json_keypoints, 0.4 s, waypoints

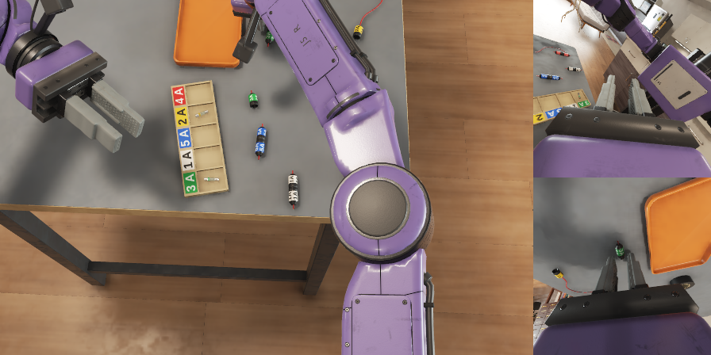R 742 -239 24, 30 -9 -95, 28 96 0, 21. L 512 -35 158, -71 -69 -11, -67 62 41, 27. Camera 200 -170 769, 36 -4 -93, -11 -99 0
{"right": {"points": [706.1, -228.3, 137.7, 736.2, -258.6, 23.7, 747.8, -219.0, 23.7]}, "left": {"points": [598.2, 47.9, 172.0, 496.9, -20.4, 168.0, 528.0, -49.4, 148.7]}}

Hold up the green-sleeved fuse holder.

{"right": {"points": [706.1, -228.4, 131.1, 736.2, -258.6, 17.0, 747.8, -219.0, 17.0]}}
